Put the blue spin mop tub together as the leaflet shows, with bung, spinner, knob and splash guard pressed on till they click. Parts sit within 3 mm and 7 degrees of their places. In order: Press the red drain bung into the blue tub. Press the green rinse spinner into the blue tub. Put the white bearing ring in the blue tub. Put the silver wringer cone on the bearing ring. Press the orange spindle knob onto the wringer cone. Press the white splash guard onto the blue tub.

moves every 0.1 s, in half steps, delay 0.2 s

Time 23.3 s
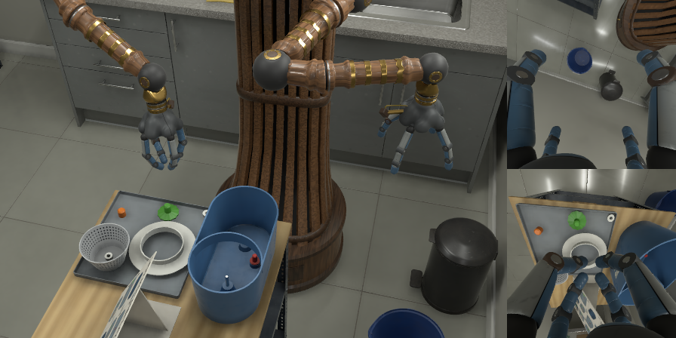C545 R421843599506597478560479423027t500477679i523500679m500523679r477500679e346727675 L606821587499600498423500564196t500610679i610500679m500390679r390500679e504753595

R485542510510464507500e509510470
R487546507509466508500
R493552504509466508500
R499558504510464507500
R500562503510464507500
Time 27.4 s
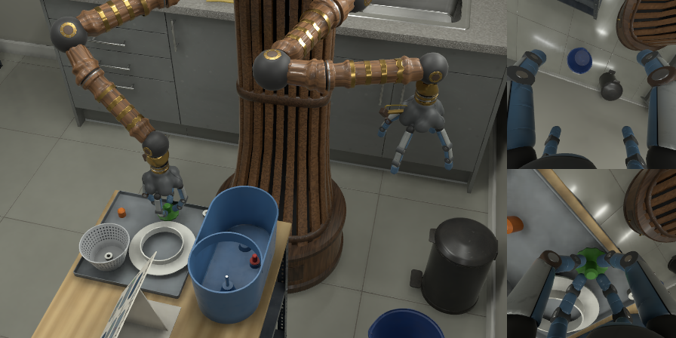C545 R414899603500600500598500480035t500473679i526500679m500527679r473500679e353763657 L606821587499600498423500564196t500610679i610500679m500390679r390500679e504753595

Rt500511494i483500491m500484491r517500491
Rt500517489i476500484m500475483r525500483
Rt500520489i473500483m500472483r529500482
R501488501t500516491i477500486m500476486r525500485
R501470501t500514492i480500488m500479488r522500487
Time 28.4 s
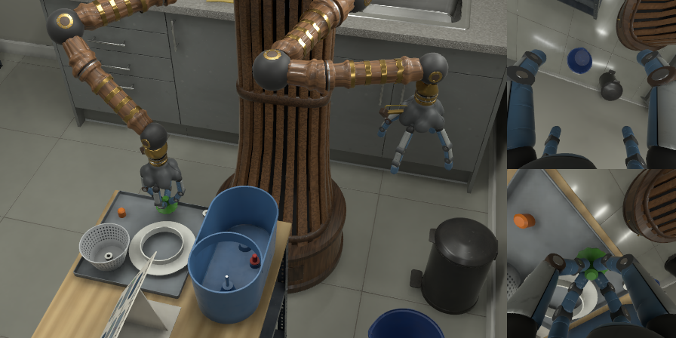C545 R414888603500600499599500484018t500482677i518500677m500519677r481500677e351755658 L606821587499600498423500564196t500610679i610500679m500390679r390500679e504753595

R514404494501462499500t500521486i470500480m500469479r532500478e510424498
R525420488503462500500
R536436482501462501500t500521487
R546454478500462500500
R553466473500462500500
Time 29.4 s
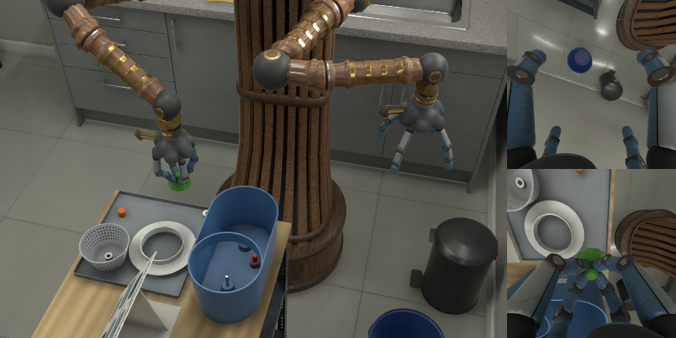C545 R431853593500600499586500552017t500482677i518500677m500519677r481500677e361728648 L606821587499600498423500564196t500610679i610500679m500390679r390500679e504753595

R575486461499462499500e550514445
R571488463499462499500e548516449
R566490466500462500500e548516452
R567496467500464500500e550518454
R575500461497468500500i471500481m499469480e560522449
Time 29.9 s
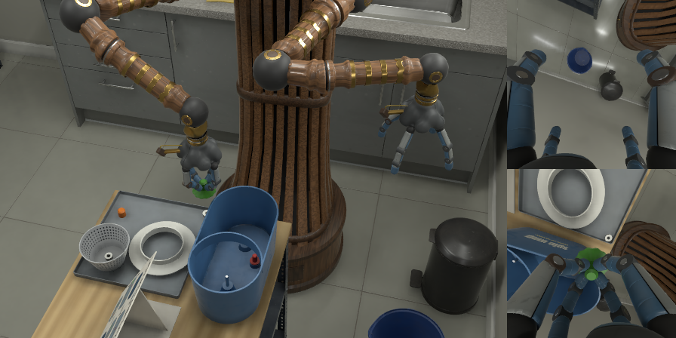C545 R451850582500600500561500579017t500482677i518500677m500519677r481500677e374730632 L606821587499600498423500564196t500610679i610500679m500390679r390500679e504753595

R582504457497470500500e568528446
R584510456499472499500e572532447
R573514461499476499500
R554512472497482500500
R532508486497490500500
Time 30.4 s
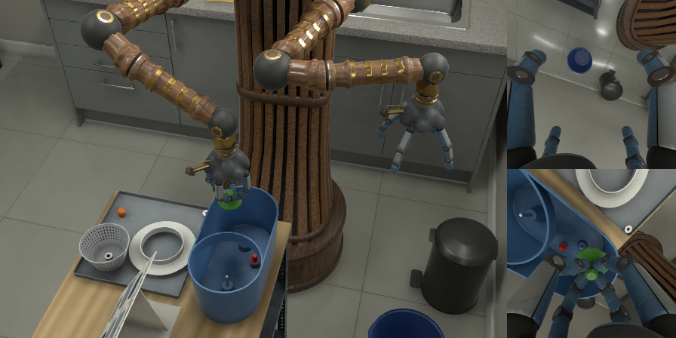C545 R472851570501600500534500594017t500482677i518500677m500519677r481500677e391736618 L606822587499600498423500564196t500610679i610500679m500390679r390500679e504753595

R514502497
Rt500519488i474499483m499472482r529501481
Rt500514492i481499489m499479488r522501487
R499498501500500500500
hold
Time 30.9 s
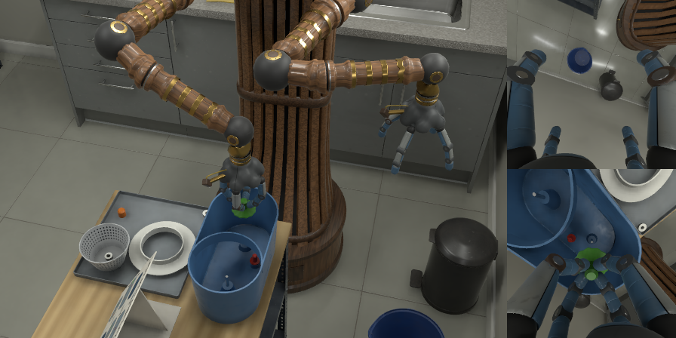C545 R480853565500600500525500597017t500482677i518500677m500519677r481500677e398740614 L607821587499600498423500564196t500610679i610500679m500390679r390500679e504753595

R500498503t500515491
hold
hold
R499498504
hold
hold
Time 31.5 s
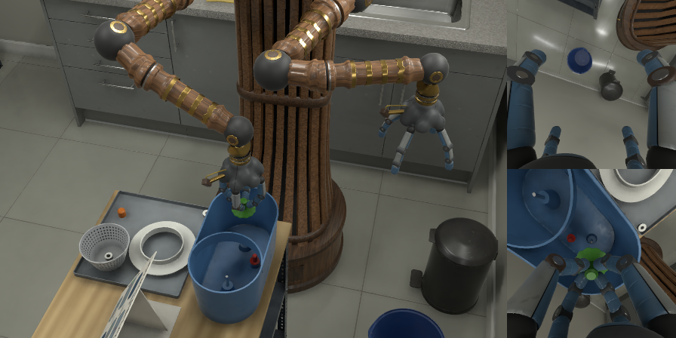C545 R480853566500600500525500597018t500482677i518500677m500519677r481500678e398740614 L607822587499600498423500564196t500610679i610500679m500390679r390500679e504753595

R499498501
hold
R500502503
R500522503e508516494
R500546500e510528493
R500570500e511548491
R500586500t500516490i479500487m499477486r524501485e512564490
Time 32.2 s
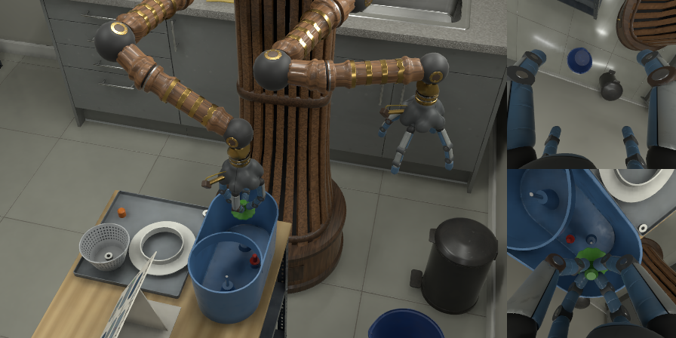C545 R480857566500600500525500597018t500482677i518500677m500519677r481500678e398741614 L607821587499600498423500564196t500610679i610500679m500390679r390500679e504753595

R499594501t500519488i476500484m499474483r528501482e517568491
R499594501t500521487i473500482m499471481r531501480e517566494
R500580503t499522486i471499481m499469479r532501478e520560494
R500560503e513546498
R500540503e508534500
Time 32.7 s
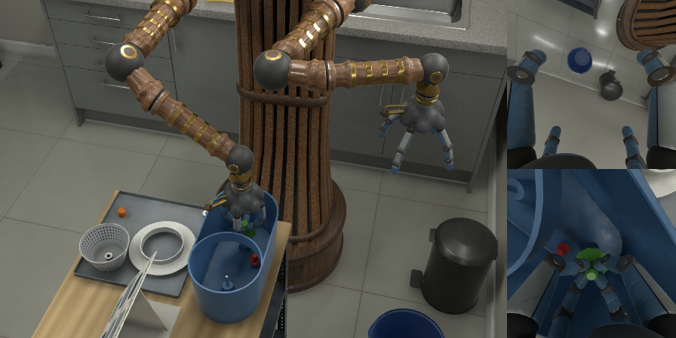C545 R480881565500600500525499597017t500482677i518500677m500519677r481500677e402756612 L607822587499600498423500564196t500610679i610500679m500390679r390500679e504753595

R499530504e510526498
R500528503e510522498
R500532503t499517490i478499487m498476485r525501484e514528497
R500530503m498475485r526501484e513528498
R500522503t499519488i475499484m498472482r529501481e508520500
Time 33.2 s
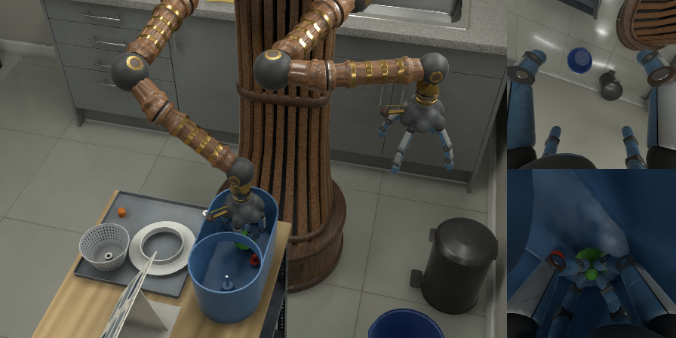C545 R480892565500600500525500597017t500482677i518500677m500519677r481500677e404764611 L607822587499600498423500564196t500610679i610500679m500390679r390500679e504753595

R500518503t499518489i476499485m499473483r528501483e510518498
R499524504t499519488i474499484m499472482r529501481
R497524503t500521487i470500479m500469479r532500478
hold
R499522504
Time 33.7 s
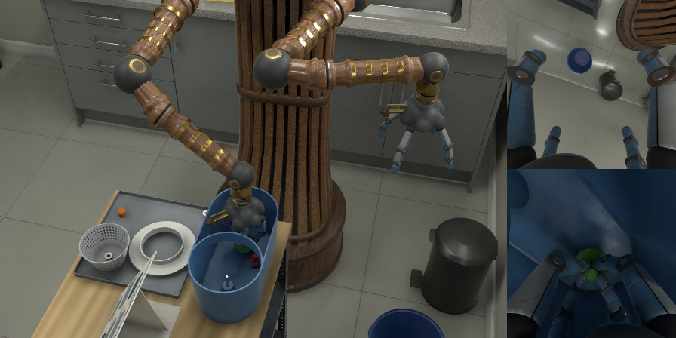C545 R480896565501600499525501597017t500482677i518500677m500519677r481500677e406767611 L607821588499600498423500564196t500610679i610500679m500390679r390500679e504753595

hold
Rt500516490i477500485m500476485r525500485
R499516504t500505497i492500496m500491496r509500496
R499508504t500499500i500500501m500500501r499500500
R499502504t500499500i501500500m500501500r499500500
R500500503t500499500i501500500m500501500r499500500
R500498503t500498500i502500499m500502499r499500500
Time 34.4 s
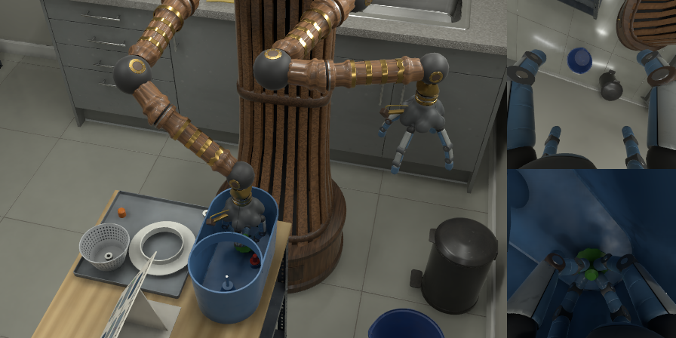C545 R480896565501600499525500597019t500481677i519500677m500520677r480500677e405767611 L607822587499600498423500564196t500610679i610500679m500390679r390500679e504753595

R499496504t500497499i502500499m500502499r498500499
R499494504i502500499m500502499r498500499
R500490503t500499500i501500500m500501500
R500476503
R500460503t500498501i502500501m500501501r499500501e496476499
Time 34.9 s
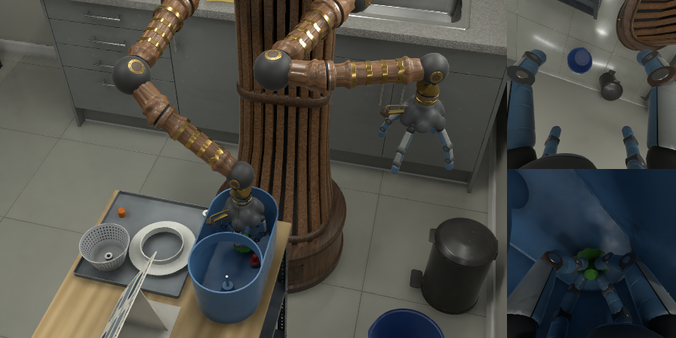C545 R480895565500600500525500597026t500478676i521500676m500523677r477500677e405767611 L607821587499600498423500564196t500610679i610500679m500390679r390500679e504753595

R500436500t500497502i503500502m500502502r498500502e494458497
R501414501t500497502i504500502r497500502e489450500
R500400503t500498501m500502501e482442505
R497394503t500499500i502500501
R492394509t500499500e478436512
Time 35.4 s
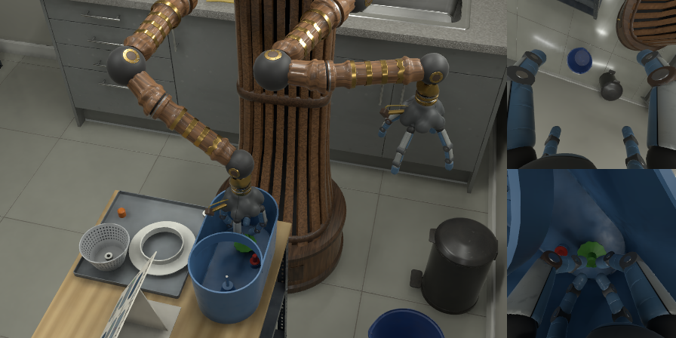C545 R480881565501600499525501597031t500475678i524500678m500525679r475500678e402757611 L607822587499600498423500564196t500610679i610500679m500390679r390500679e504753595

R482400516499502499500e467432521
R472424523487510496500
R468452528476516494500
R465472531472520492500
R464480532473522491500
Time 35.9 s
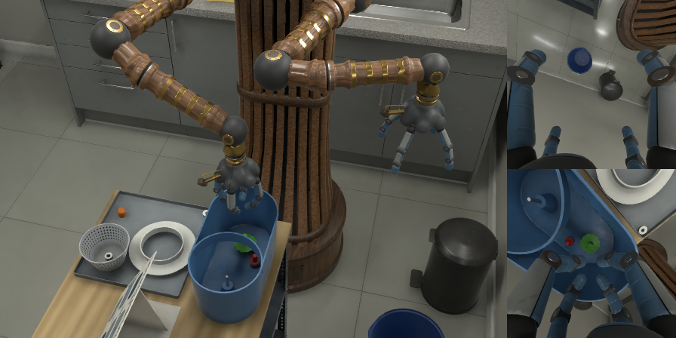C545 R476855568502600494528505596033t500474679i526500679m500526679r474500679e393738617 L607822587499600498423500564196t500610679i610500679m500390679r390500679e504753595

R465486533471522489500
R465492533470520491500
R466496536469520492500
R463500536472522492500
R458506538477522492500
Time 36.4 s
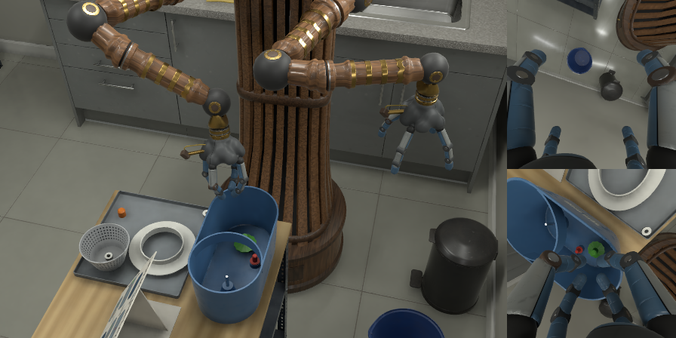C545 R467850575506594466548527584033t500474679i526500679m500526679r474500679e376734629 L606821587499600498423500564196t500610679i610500679m500390679r390500679e504753595

R452514542487520493500
R447524544507520496500
R450532541524522498500
R456538535531522499500e497490506
R461542529532520498500e499488501
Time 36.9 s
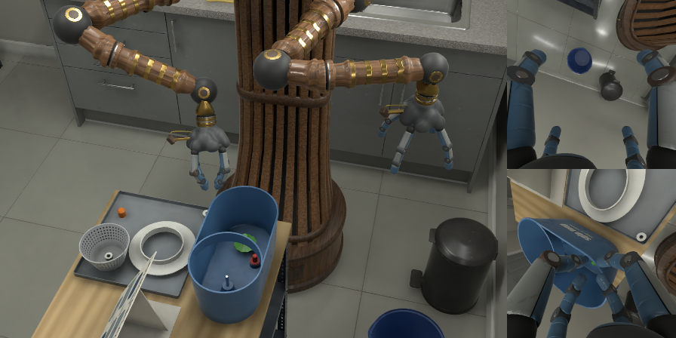C545 R454852585503588453565534568033t500474679i526500679m500526679r474500679e362745643 L606821588499600498423500564196t500610679i610500679m500390679r390500679e504753595

R469542523534520496500e506498494
R476544519534522496500
R479558516532520498500
R480570512530518498500
R489566509524516498500
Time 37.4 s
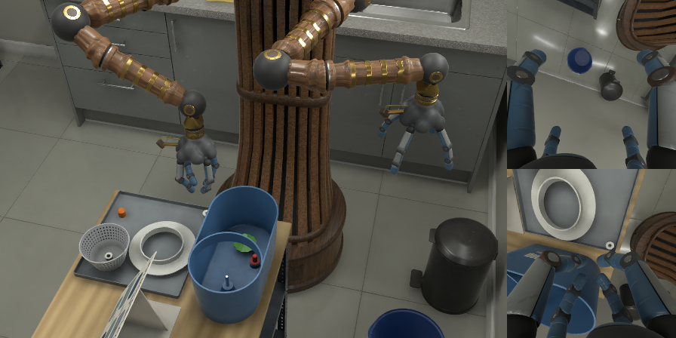C545 R444865594499598481579512560033t500474679i526500679m500526679r474500679e361745644 L606822587499600498423500564196t500610679i610500679m500390679r390500679e504753595

R499548504517512500500
R500524503508506500500
hold
hold
hold
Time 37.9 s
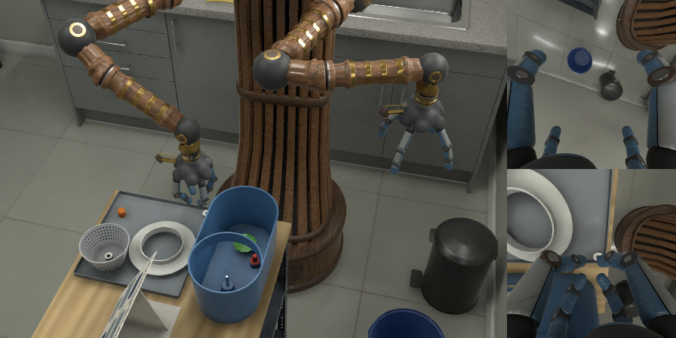C545 R441879596500600500586500551033t500474679i526500679m500526679r474500679e363755640 L606821587499600498423500564196t500610679i610500679m500390679r390500679e504753595

hold
hold
R503500500
R504500498
hold
hold
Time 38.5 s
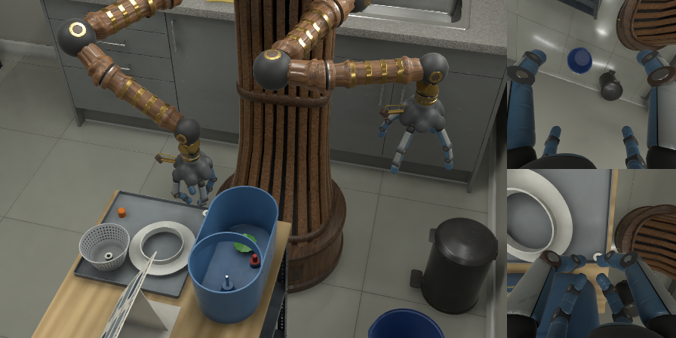C545 R441879596500600500586500551033t500474679i526500679m500526679r474500679e363755640 L606821587499600498423500564196t500610679i610500679m500390679r390500679e504753595

hold
R502520504490500502500e501510499
R503544508480500506500
R506556511472500509500
R506560511468500508500
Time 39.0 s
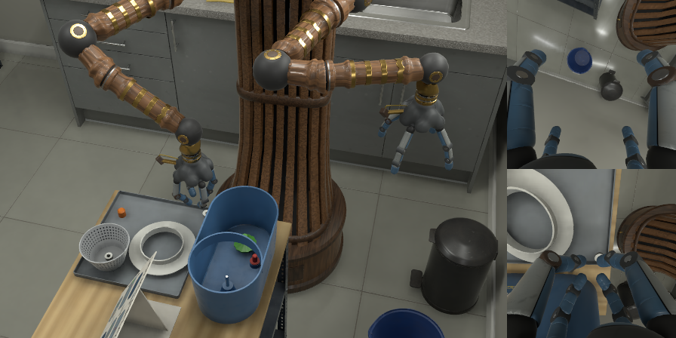C545 R441883596499600495586503550033t500474679i526500679m500526679r474500679e364756640 L606821587499600498423500564196t500610679i610500679m500390679r390500679e504753595

R506558508477500503500
R503550506
R501538501
R501524501
R503512503
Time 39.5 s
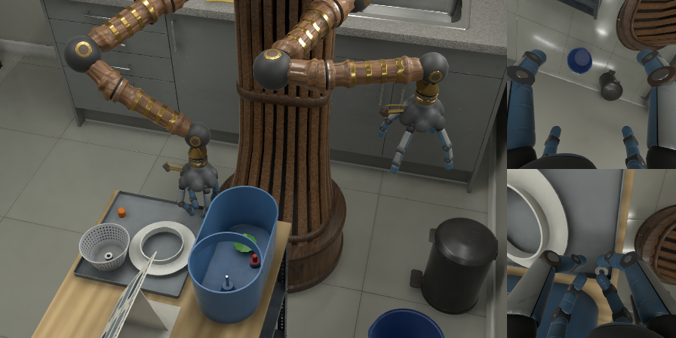C545 R441898597495598479586516549033t500474679i526500679m500526679r474500679e364770642 L606821587499600498423500564196t500610679i610500679m500390679r390500679e504753595

R499502501
R490500496
R480500492m501503502
R474502489m501503502
R473502491m501504502
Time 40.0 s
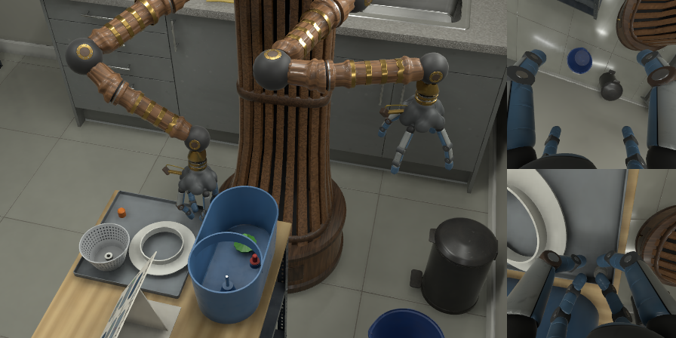C545 R440900596495597478586516549032t500474679i526500679m499525678r474500679e364773643 L606821587499600498423500564196t500610679i610500679m500390679r390500679e504753595

R473502491
R476500491
Rm502504502
R496500499m503504502
R501486501
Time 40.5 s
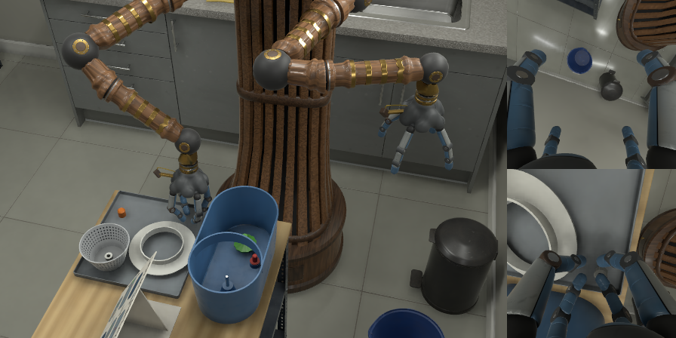C545 R434900593495597478586515549033t500474679i526500679m499526678r474500679e362770645 L606821587499600498423500564196t500610679i610500679m500390679r390500679e504753595

R504472504501500501500m503504502
R512474508513500498500m500500501
R519484509525500494500m499498499
R524488506530500492500e530470460
R524490506527500492500m499498499
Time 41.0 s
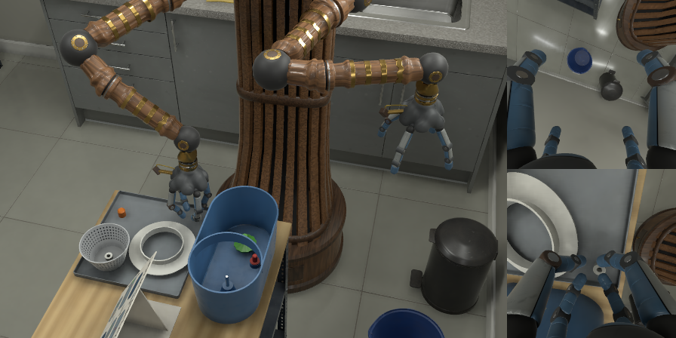C545 R435896594496599485586511550036t500474679i526500679m501529680r474500679e362766644 L606821588499600498423500564196t500610679i610500679m500390679r390500679e504753595

R517494505517500497500
hold
hold
hold
R501516501t500498500i502500500m500501500r498500500
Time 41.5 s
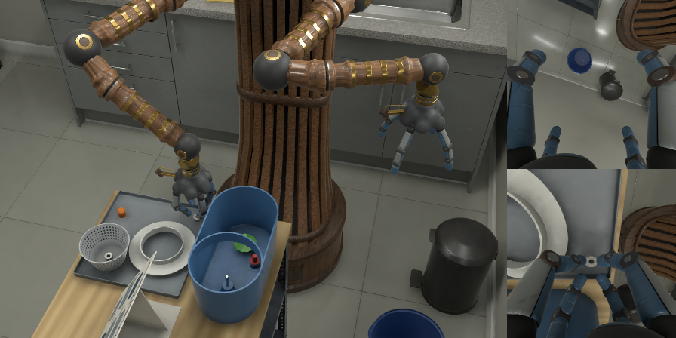C545 R439894596500600500586500550034t500474679i526500679m500527679r474500679e367762638 L606821587499600498423500564196t500610679i610500679m500390679r390500679e504753595

R503534500
R501538501499498499500
R501532501
R501518501
R501504501
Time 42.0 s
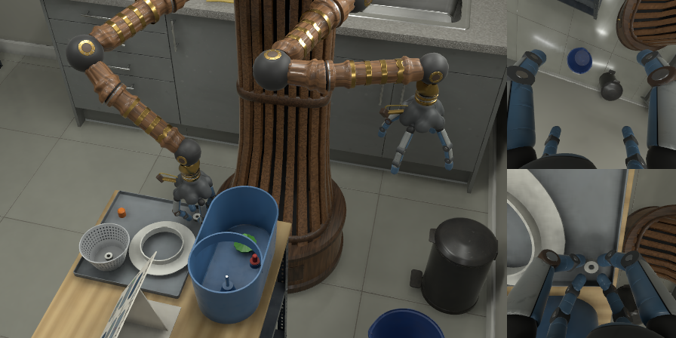C545 R439901596501600500586500551037t500472679i528500679m500528679r472500679e367766637 L606821587499600498423500564196t500610679i610500679m500390679r390500679e504753595

hold
hold
Rt500503500i497500500m500496500r502500500
Rt500505500i495500500m500494500r505500500
Ri495500500
Rt500505500i495500500m500494499r505500500
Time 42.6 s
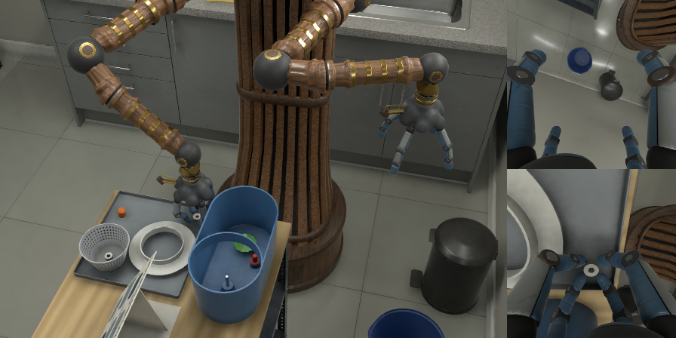C545 R439903596501600500586500551036t500472679i528500679m500527679r472500679e368768638 L606821587499600498423500564196t500610679i610500679m500390679r390500679e504753595

Rt500505500i495500500r505500500
Rt500502499i496500498m500496498r503500498
Rt500506496i491500494m500489494r509500494
Rt500510494i485500491m500483491r515500491
R501496501t500511493i484500491m500482490r516500491
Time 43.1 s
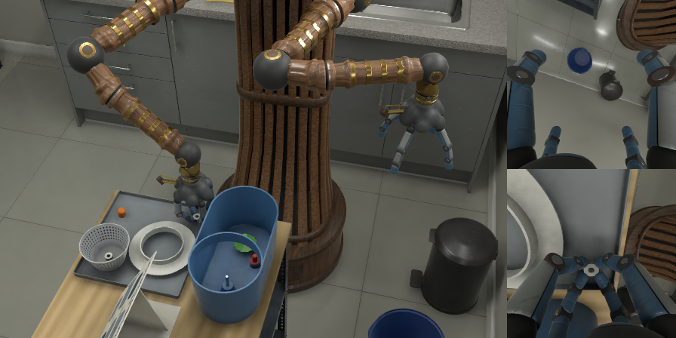C545 R439903596501600500586500551025t500478679i522500679m500522679r478500679e368768638 L606821587499600498423500564196t500610679i610500679m500390679r390500679e504753595

R501480501t500510494i485500492m500483491
R501460501r515501492e498470496
R501434501e494448497
R504414501
R506402494
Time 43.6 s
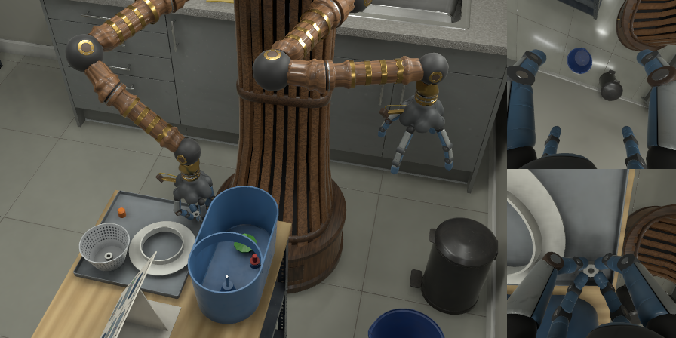C545 R439899596501600499586500551022t500479678i520500678m500520678r479499677e367765638 L606821587499600498423500564196t500610679i610500679m500390679r390500679e504753595

R508396486501500501500
R509392479e503426497
R511392474e510430496
R515396470e513434495
R518400464e514444494
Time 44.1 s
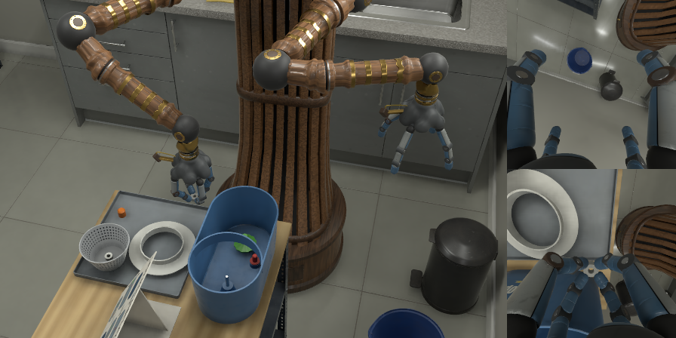C545 R440872593500600499586500551022t500479678i520500678m500520678r479500677e365746639 L606821587499600498423500564196t500610679i610500679m500390679r390500679e504753595

R523408447e525456482
R528428430e535476469
R535454414e546500455
R540478403i486499493m501483491e555518445
R541502401e564534439
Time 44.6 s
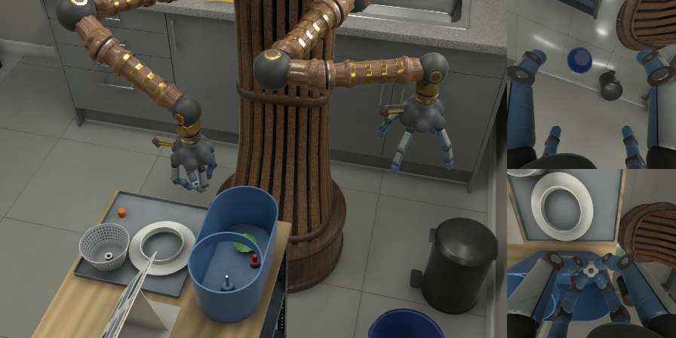C545 R445847580500600500586500551022t500479678i520500678m500520678r479499677e370731636 L606821588499600498423500564196t500610679i610500679m500390679r390500679e504753595

R539514401e564544442
R540520403e572544442
R540524403e578544444
R540524403e581552447
R537522403e584554453
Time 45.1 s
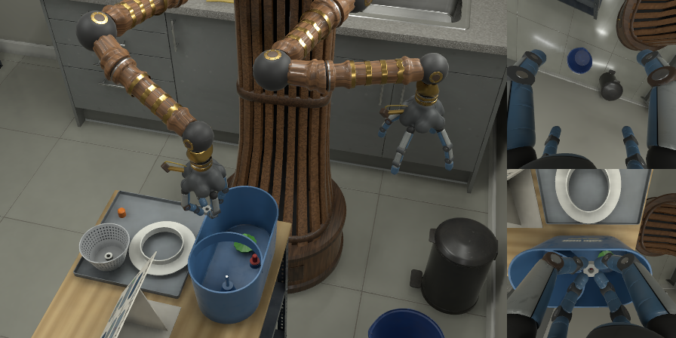C545 R456847552500600501586499551022t500479678i520500678m500520678r479500677e387739621 L606822587499600498423500564196t500610679i610500679m500390679r390500679e504753595

R535522409e588552457
R533522416e590548464
R527516434e580536471
R517510456
R507504479
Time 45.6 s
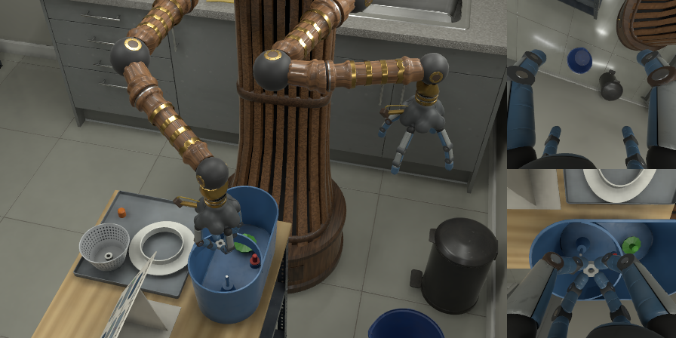C545 R466854526501600502586499551022t500478678i520500678m500520678r479500677e410751608 L607822587499600498423500564196t500610679i610500679m500390679r390500679e504753595

hold
R497500503
hold
Rr514502493
hold
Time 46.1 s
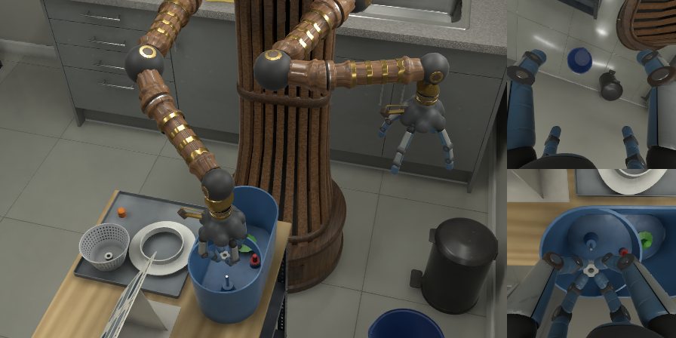C545 R468855519500600500586500551022t500478678i520500678m500520678r479500677e417754606 L607822587499600498423500564196t500610679i610500679m500390679r390500679e504753595

hold
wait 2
R497516503
R497538503
R499560504
R500568503e527552495
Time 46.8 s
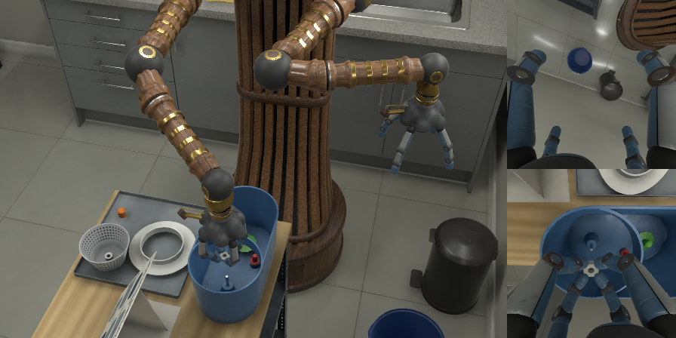C545 R468857519500600500586500551022t500479678i520500678m500520678r479500677e417755606 L607821587499600498423500564196t500610679i610500679m500390679r390500679e504753595

R500566503500500500500e531546496
R500554503e530538498
R499540504
R502530504499500499500
R500524503
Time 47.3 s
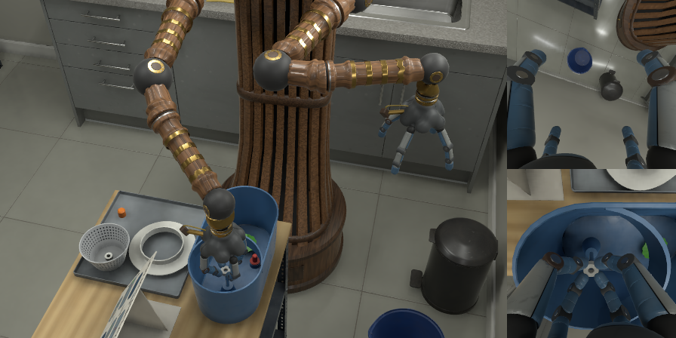C545 R468874519500600501586499551022t500479678i520500678m500520678r479500677e421766606 L607821587499600498423500564196t500610679i610500679m500390679r390500679e504753595

R499526504
R499532504
R499536501
R500536503
R500530503
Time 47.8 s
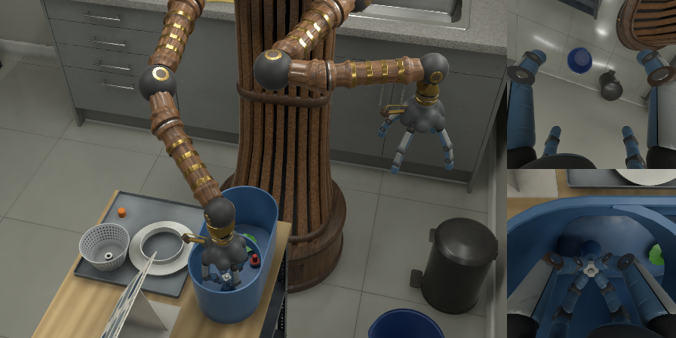C545 R468883519501600501586499551022t500479678i520500678m500520678r479500677e424772606 L607822587499600498423500564196t500610679i610500679m500390679r390500679e504753595

R500516503
R499504504
hold
hold
R499496501t500508496i489500494m500487493r510500495
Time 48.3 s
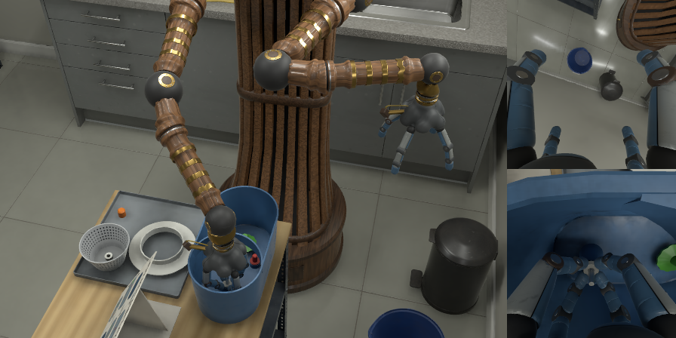C545 R468889519501600500586499551022t500479677i520500678m500520678r479500677e427777607 L607822587499600498423500564196t500610679i610500679m500390679r390500679e504753595

R499494501t500503499i496500498m500495498r504500498
Rt500499500i501500500m500501500r499500500
R499492504t500499500i501500500m500501500r499500500
R499478504t500498500i502500500m500502500r498500500e506488494
R500458503t500498500i502500500r498500500
R500432503m500502499r498500499
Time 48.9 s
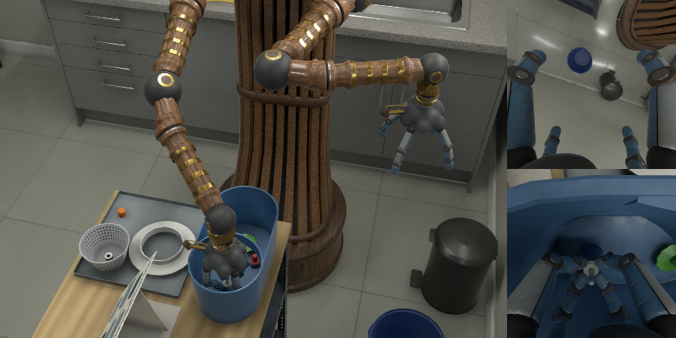C545 R468889519501600500586499551026t500477678i522500678m500522679r477500678e426776607 L607822587499600498423500564196t500610679i610500679m500390679r390500679e504753595

R499414504t500498500i503500500m500504500r498500500
R494400506t500498500i503500500m500504500r498500501e480440495
R489396512i503500500r498500501
R472408520496504499500t500498501i502500501m500502500r498500501
R458430529489508497500
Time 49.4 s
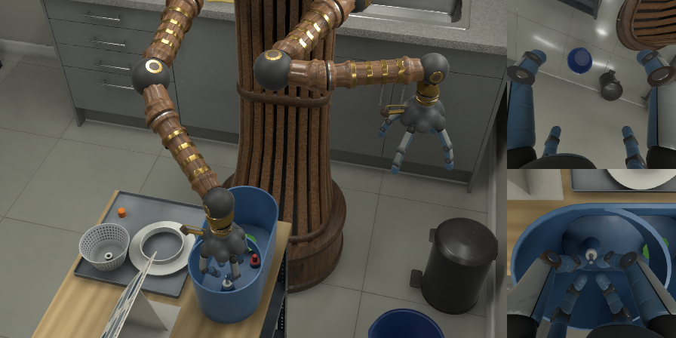C545 R467870520501600500586500551032t500474678i525500678m500526678r475500678e419763606 L607822587499600498423500564196t500610679i610500679m500390679r390500679e504753595

R450454535480514498500e410448536 Le499506501
R449474537472518498500e409454543
R449490539469518495500e412462549
R447496541469518495500
R446498542469518495500
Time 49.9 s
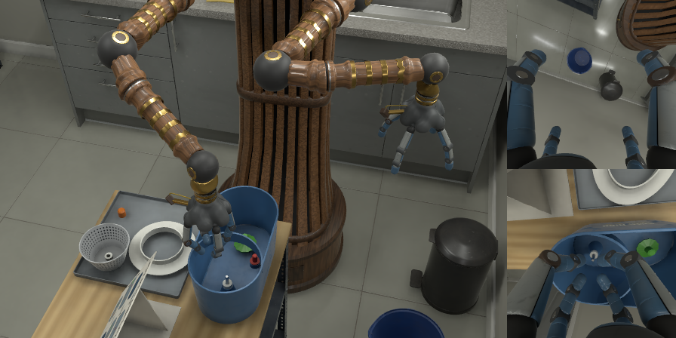C545 R457853526500599484591507542036t500472679i527500679m500527679r473500679e396746614 L606821587499600498423500564196t500610679i610500679m500390679r390500679e504753595

R447498541469520495500
R447502541467520497500
R447504541467518497500
R446506539467518497500
R444506535467520497500e441560559 Le497502503
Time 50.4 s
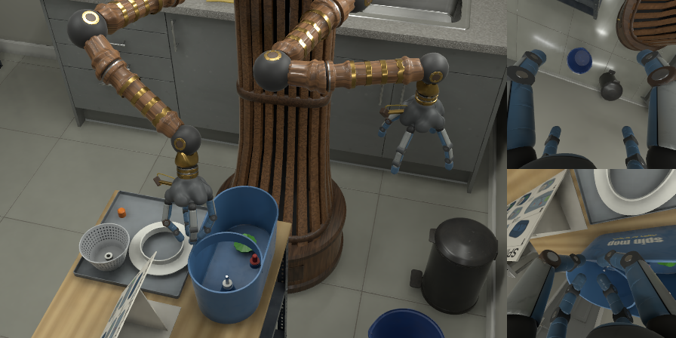C545 R442853536498589454597513521036t500472679i527500679m500528679r473500679e375740629 L606821587499600498423500564196t500610679i610500679m500390679r390500679e504753595

R441508533467520497500
R439508533469520498500
R430512533479520496500
R424514530490522493500e463538559
R426516526507522493500
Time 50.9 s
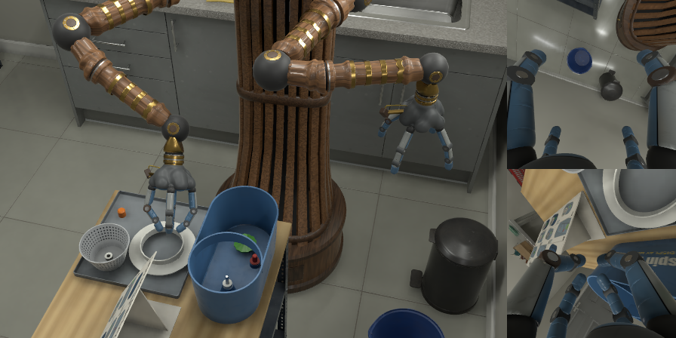C545 R426854545491572431599513500036t500472679i527500679m500528679r473500679e357756648 L606821587499600498423500564196t500610679i610500679m500390679r390500679e504753595

R433514519521520490500
R439510511529518487500
R442512511532520486500
R446512510532520486500
R449512507531518485500
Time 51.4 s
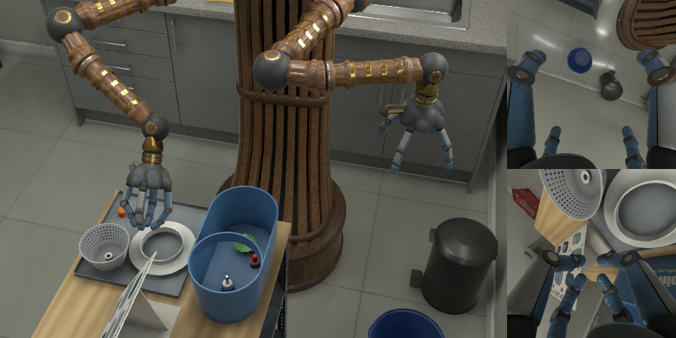C545 R406859551485579440598505481036t500472679i527500679m500528679r473500679e351754658 L606821587499600498423500564196t500610679i610500679m500390679r390500679e504754595

R446510504531518485500
R448512503531520485500e516484474
R448514503531520488500
R445516503531518488500
R442518503531518485500
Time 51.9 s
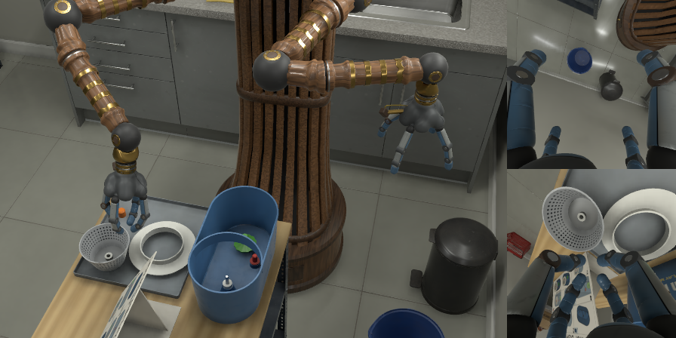C545 R391863554489594468593499464036t500472679i527500679m500528679r473500679e353746655 L606821587499600498423500564196t500610679i610500679m500390679r390500679e504754595

R441518504529518487500
R446518507524516490500
R456514505518512492500e518528476
R477506503510506496500e515516478
Re508512488
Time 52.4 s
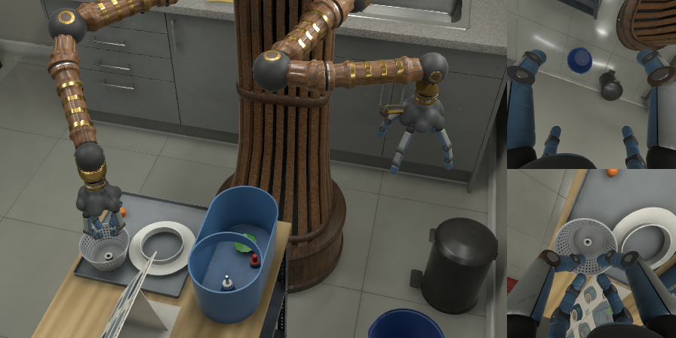C545 R375869555498600496586499448036t500472679i527500679m500528679r473500679e355754651 L606821587499600498423500564196t500610679i610500679m500390679r390500679e504754595

hold
hold
hold
hold
hold
